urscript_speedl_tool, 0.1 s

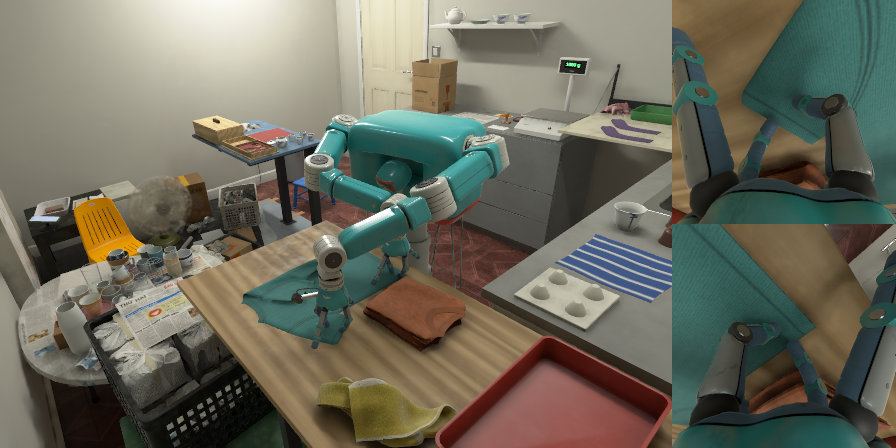R 128 741 1078, -1 100 0, 62 1 -79, 15, tips 0 -14 123, 97 0 108, 0 14 123, -90 0 114. L -57 738 850, -2 100 -3, -87 -1 49, 26, tips 0 20 123, 93 0 111, 0 -19 123, -96 0 108. Base. Camera 760, -3 46 89, 100 7 0

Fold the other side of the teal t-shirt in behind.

speedl(in_tool([0.000, 0.000, 0.005, 0.00, 0.00, 0.00]), a=5) # right
rq_move(225) # right
set_thumb([0.000, 0.000, 0.000]) # right
set_index([0.000, 0.000, 0.000]) # right
set_middle([0.000, 0.000, 0.000]) # right
set_ring([0.000, 0.000, 0.000]) # right
speedl(in_tool([0.000, -0.001, 0.004, 0.00, 0.00, 0.00]), a=5) # left
rq_move(203) # left
set_thumb([0.000, 0.000, 0.000]) # left
set_index([0.000, 0.000, 0.000]) # left
set_middle([0.000, 0.000, 0.000]) # left
set_ring([0.000, 0.000, 0.000]) # left
set_base([0.000, 0.000, 0.00])
